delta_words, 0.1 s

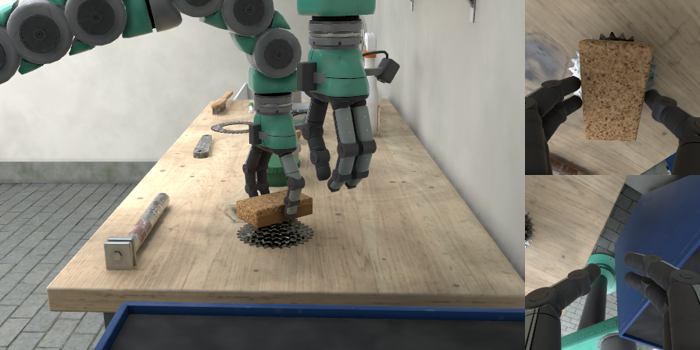R 80 207 690, 0 100 0, 44 0 -90, 24, tips 0 -21 146, 12 20 146, -12 20 147. L 13 324 924, 0 100 0, 55 0 -84, 66, tips 0 43 145, 12 -41 147, -12 -41 147. Camera 379, -1 29 96, 100 2 0

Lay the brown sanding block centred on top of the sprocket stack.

R right 0t500501500i500499500m500500500 L right 0 open 11t500506500i500495500m500495500
